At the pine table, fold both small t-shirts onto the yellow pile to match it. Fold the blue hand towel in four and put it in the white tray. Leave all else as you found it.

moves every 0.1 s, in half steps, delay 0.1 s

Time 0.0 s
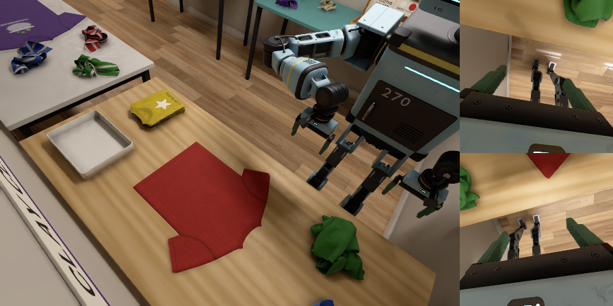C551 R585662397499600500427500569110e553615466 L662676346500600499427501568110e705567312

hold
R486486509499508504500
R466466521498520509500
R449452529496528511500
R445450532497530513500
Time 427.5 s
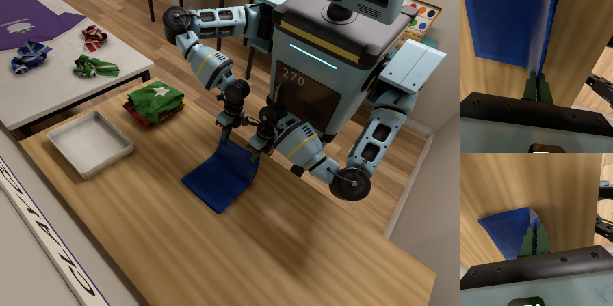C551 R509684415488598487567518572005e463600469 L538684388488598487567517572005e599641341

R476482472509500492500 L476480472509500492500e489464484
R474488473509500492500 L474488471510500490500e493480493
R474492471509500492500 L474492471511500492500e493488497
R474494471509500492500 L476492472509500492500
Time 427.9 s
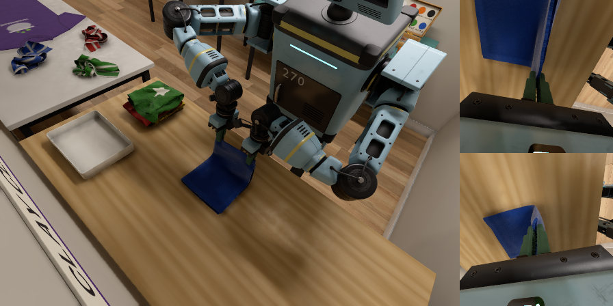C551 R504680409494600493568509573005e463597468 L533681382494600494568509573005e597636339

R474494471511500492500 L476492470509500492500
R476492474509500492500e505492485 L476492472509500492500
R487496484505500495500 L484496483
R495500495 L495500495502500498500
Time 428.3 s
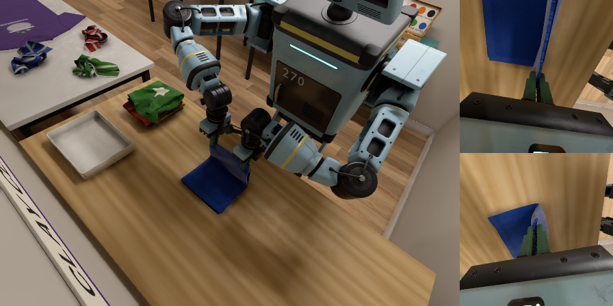C551 R499678403500600499568501573005e464596465 L528679376500600500568500573005e595633339

hold
hold
hold
R500500500
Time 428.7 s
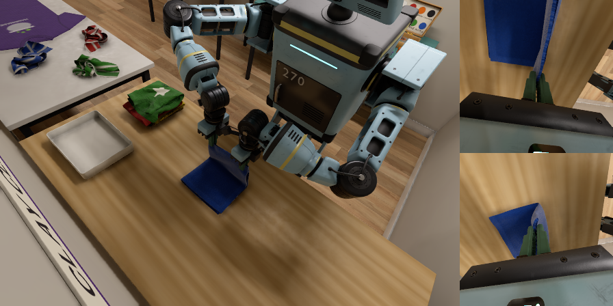C551 R499679402500600500568500573005e464596465 L528679376500600500568500573005e595633339

hold
hold
R489506488502500500500 L489506488504500497500
R477512476505500497500 L479510476505500495500
R472514471505500495500 L474512471505500495500
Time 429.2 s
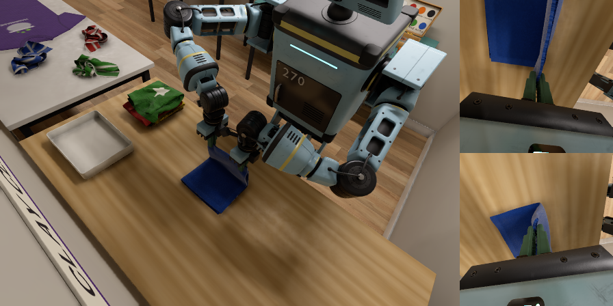C551 R497680400501600501568498573005e464597464 L525680374502600502568497573005e594633340

R474514471505500495500 L473512469504500497500
R476514472 L476512470504500497500
R476514472504500497500 L476514472505500495500
R476520472505500495500 L476520472505500495500
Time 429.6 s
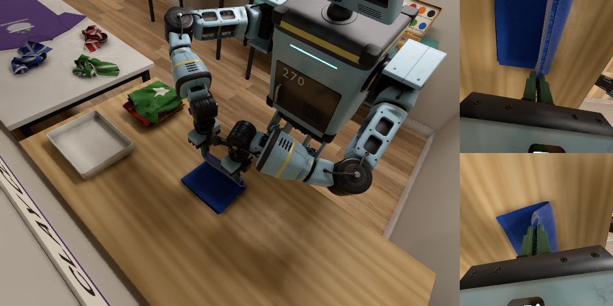C551 R491683394504600504568494573005e466600459 L520683367505600505568493573005e591632341

R474528475505500495500 L476528472505500497500
R477532476505500497500 L476532474504500497500
R479530476504500497500 L479530476503500495500
R479530476503500495500 L479530476503500495500
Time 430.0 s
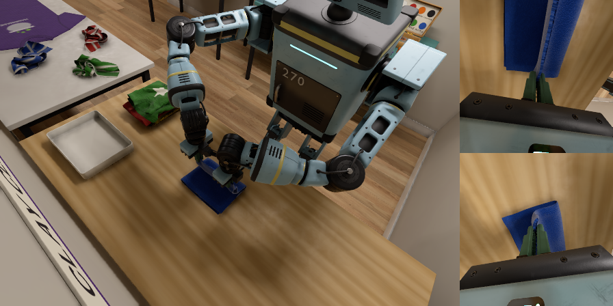C551 R486689389508599508568489572005e468605454 L515689362508599508568488573005e587633345

R479530476503500495500 L479530476505500497500
R482528481504500497500 L484528481504500497500
R489526486 L489524486502500498500
R492522489502500500500 L490524490502500498500
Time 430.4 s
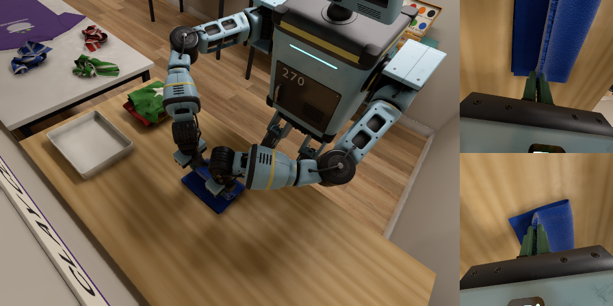C551 R482696384510599510568485572005e471610449 L511696357510599511568485572005e583633349

R492522491504500497500 L490524492504500497500
R490524492 L490522490
R490522490 L492520489502500498500
R495514495502500500500 L496514493
